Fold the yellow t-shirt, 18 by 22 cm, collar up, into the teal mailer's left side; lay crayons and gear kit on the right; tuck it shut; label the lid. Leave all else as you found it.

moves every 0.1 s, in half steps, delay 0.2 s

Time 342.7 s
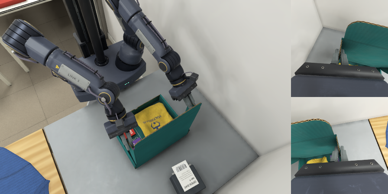C560 R483679296528577442410500457007e401603362 L549678338551569449430500429006e471602419

R509498506500532500500 L493502495495466493500
R508498503500532500503 L493502495497468495500
R508498503500532500500 L494500497498468498500
R508498503498528500500 L496500497500470500500
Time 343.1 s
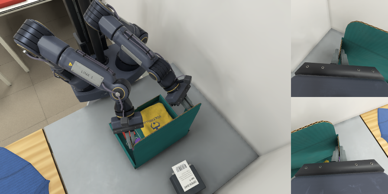C560 R485679297514577437402500479003e409603362 L547678337566564461449500414007e451615407

R505498505498516500500 L498502498500482500500
R501498504
R501498504500500500500
hold
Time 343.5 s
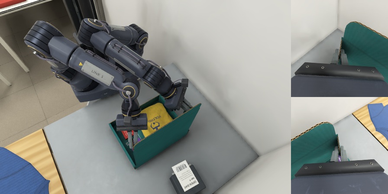C560 R486679297504576436400500495007e416605363 L547678336572564472464500407006e442628398

hold
hold
R500498502500488500503 L501500504502514502504
R496498501500478500507 L501500506503528505508
R493498503500474500500 L502500511505532507500
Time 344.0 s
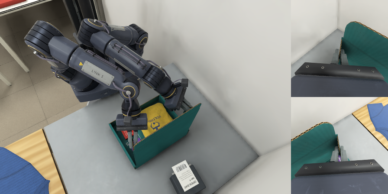C560 R486679297503576436400500495007e416605363 L547678336572564472464500407006e442628398

R493498503500474500512 L501500508505532507513
R496498501500480500500 L501498506503526505500
R498498502500484500503 L501496504501520504506
R496498501500486500500 L502496502503518505500
